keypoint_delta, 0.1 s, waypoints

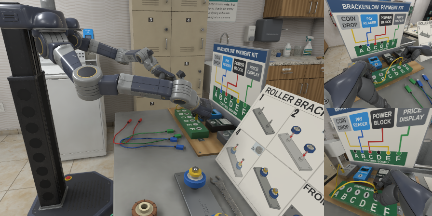R 149 334 824, -11 75 65, 98 -2 19, 0, tips 13 36 125, 16 58 127, 7 45 65, -10 42 58, -21 41 52. L 34 286 985, 6 82 -57, -99 0 -11, 72, tips 15 12 123, 15 -106 124, 6 -44 75, -10 -40 66, -21 -39 60. Base. Camera 426, 0 35 94, 100 0 0

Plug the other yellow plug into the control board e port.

R501511503502499499493500497t503511497i501489497m500500500r500500500l500500499 L500500499504500501495500499t500500500i500500500m500501501r500500500l500500500 B500499500
